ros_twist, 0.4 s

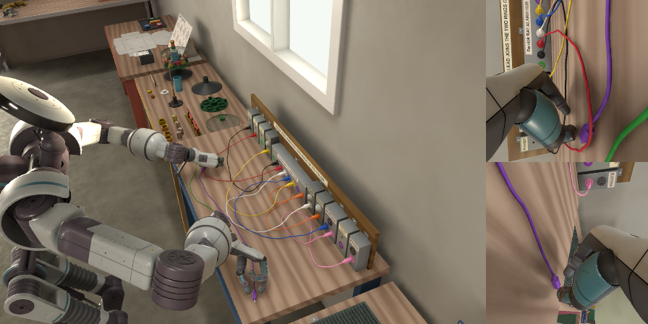R 621 -421 33, -23 -74 -63, 95 -32 3, 9, tips 21 37 153, 23 80 155, 8 54 93. L 718 334 17, 48 61 -63, -80 60 -3, 10, tips 21 -37 153, 23 -80 155, 8 -54 93. Base. Camera 375 -1187 1194, 24 76 -61, 93 -35 -7

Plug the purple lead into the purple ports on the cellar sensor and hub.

right_twist: {linear: {x: -0.001, y: 0.000, z: -0.016}, angular: {x: 0.00, y: 0.00, z: 0.00}}
right_gripper: {position: 0.010}
right_thumb: {thumb_x: 0.000, thumb_y: 0.000, thumb_z: 0.000}
right_index: {index_x: 0.000, index_y: 0.000, index_z: 0.000}
right_middle: {middle_x: 0.000, middle_y: 0.000, middle_z: 0.000}
left_twist: {linear: {x: -0.043, y: 0.029, z: 0.000}, angular: {x: 0.00, y: 0.00, z: 0.00}}
left_gripper: {position: 0.010}
left_thumb: {thumb_x: 0.000, thumb_y: 0.000, thumb_z: 0.000}
left_index: {index_x: 0.000, index_y: 0.000, index_z: 0.000}
left_middle: {middle_x: 0.000, middle_y: 0.000, middle_z: 0.000}
cmd_vel: {linear: {x: 0.000, y: 0.000}, angular: {z: 0.000}}
